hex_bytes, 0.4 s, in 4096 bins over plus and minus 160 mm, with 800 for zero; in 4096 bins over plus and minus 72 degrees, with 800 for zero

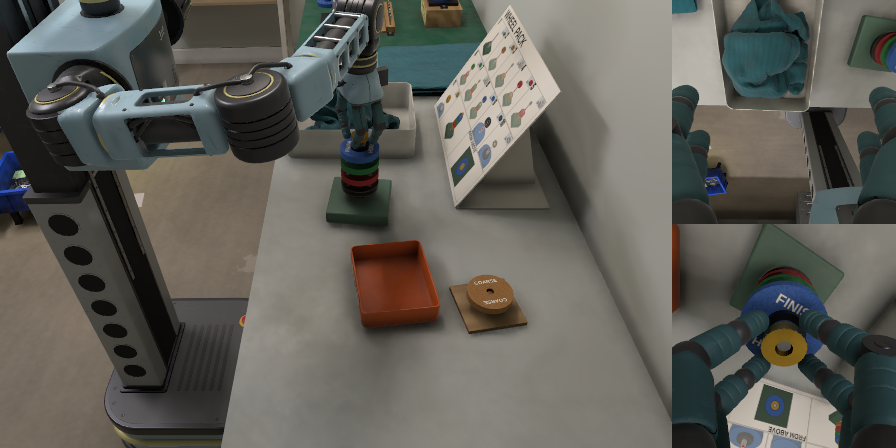R 28 540 861, 0 100 0, -39 0 92, 20, tips 19 -18 131, 19 18 131, -19 19 131, -19 -18 131. L 37 319 1109, 0 100 0, -1 0 -100, 112, tips 19 66 131, 19 -66 131, -19 -66 131, -19 66 131. Base. Camera 716, -2 66 75, 100 3 0

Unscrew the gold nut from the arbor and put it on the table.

7FC8047FA804802A10D2F800800800800800800800800800800800800800800800800800800000800800800800800800800800800800800800800800800
